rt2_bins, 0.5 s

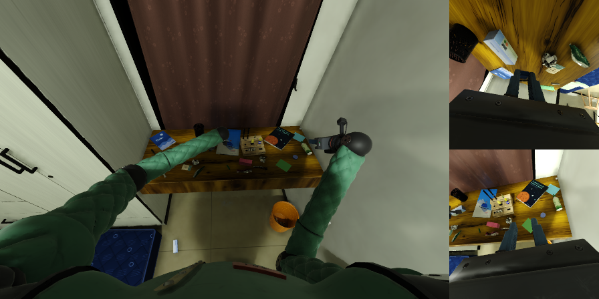R 666 -436 359, 73 10 -68, 14 -99 0, 29. L 852 136 112, 21 62 -76, -98 15 -14, 17. Base. Camera 141 -1 911, 65 -1 -76, -1 -100 0

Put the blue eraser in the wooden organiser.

0 128 127 127 128 128 128 187 133 75 127 93 75 170 255 128 128 128
